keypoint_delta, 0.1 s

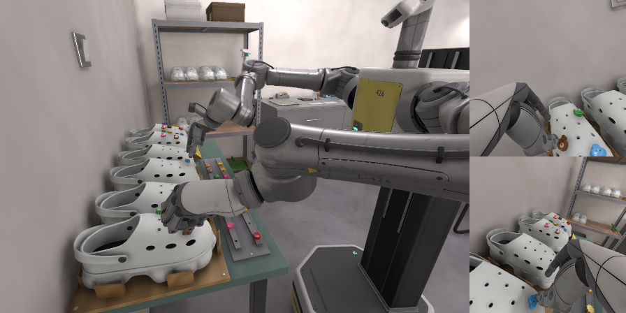R -163 305 777, -38 91 -14, -34 0 94, 16, tips 15 28 134, 16 74 136, 7 47 80, -11 43 71. L -107 291 366, -48 84 26, 86 39 33, 16, tips 15 -28 134, 17 -74 135, 7 -47 78, -11 -43 71. Camera 430, 0 39 92, 100 1 0

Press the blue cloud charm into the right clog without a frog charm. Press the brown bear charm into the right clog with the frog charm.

R498504499500500503503500495t500500500i500500500m500500500r500501500 L498504501496499499504502502t501500500i500500500m500500502r500500500
